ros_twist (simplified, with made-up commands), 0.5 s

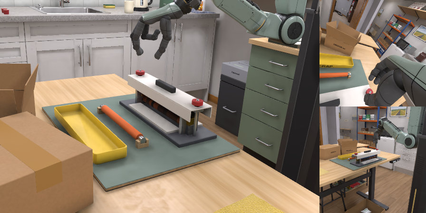R 545 32 195, 15 2 -99, 93 -34 14, 37, tips 20 28 148, 31 84 150, 8 84 149, -13 48 80. Base. Camera 714 1079 421, -19 -91 -36, -98 18 5

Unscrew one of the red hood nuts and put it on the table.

twist: {linear: {x: 0.018, y: -0.035, z: -0.025}, angular: {x: 0.08, y: 0.17, z: -1.17}}
gripper: {position: 0.037}
thumb: {thumb_x: 0.000, thumb_y: 0.000, thumb_z: 0.000}
index: {index_x: 0.000, index_y: 0.000, index_z: 0.000}
middle: {middle_x: 0.000, middle_y: 0.000, middle_z: 0.000}
ring: {ring_x: 0.000, ring_y: 0.000, ring_z: 0.000}
cmd_vel: {linear: {x: 0.000, y: 0.000}, angular: {z: 0.000}}
